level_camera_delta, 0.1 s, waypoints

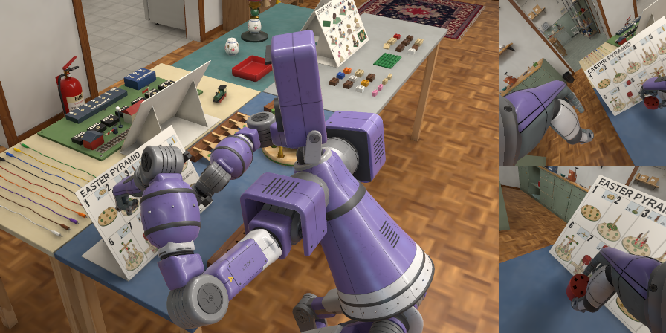R -215 1088 1180, -6 98 -20, -98 -2 19, 28, tips 15 16 124, 15 75 125, 6 44 65, -10 41 57. L -264 825 965, 0 100 0, 87 0 -49, 24, tips 15 -19 124, 15 -75 126, 6 -43 74, -10 -40 66. Base. Camera 1167, 0 58 81, 100 0 0

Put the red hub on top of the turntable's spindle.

R550460600501496500485t501514498i502485497m500501498r499501499 L501501501500500500499t500500500i500500499m500500500r500500500 B500500500
